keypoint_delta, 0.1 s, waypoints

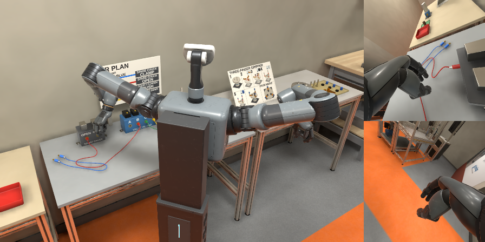R 587 821 1196, 3 100 5, 77 1 -64, 30, tips 17 23 123, 26 70 124, 6 70 124, -13 40 66. L -470 948 1437, -1 100 4, 50 -3 87, 22, tips 17 -27 124, 25 -66 124, 6 -66 124, -13 -40 66. Base. Camera 1075, 0 52 85, 100 0 0

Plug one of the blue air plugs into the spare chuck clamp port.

R500499501496500503502500496t500499500i500500500r500500500 L418515463497499498504499504t500500500i500500501m500499500r500500500 B500500500
